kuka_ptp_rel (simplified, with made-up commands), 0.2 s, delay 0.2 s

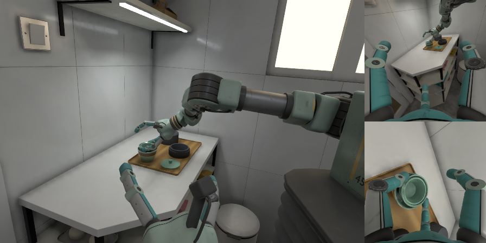R joints 98 2 119 91 117 82 106, 629 -521 848, 80 -7 -59, 21 -89 40, 84, tips 0 -46 147, 49 28 147, -41 24 147. L joints 32 28 -18 119 -106 67 -120, 483 35 981, 26 -96 -7, -91 -27 30, 142, tips 0 82 147, 71 -41 147, -71 -41 147. Torso joints 258. Base. Camera 459 324 1202, 2 -96 -29, -100 -4 7

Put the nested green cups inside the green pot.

R: PTP_REL {A1 0.23, A2 -0.05, A3 -0.11, A4 0.12, A5 -0.23, A6 0.05, A7 0.09}
R: GRIP(87.7)
R: SET_thumb({thumb_x 0.0, thumb_y -2.5, thumb_z 0.1})
R: SET_index({index_x 1.7, index_y 1.0, index_z -0.1})
R: SET_middle({middle_x -2.9, middle_y 1.4, middle_z 0.1})
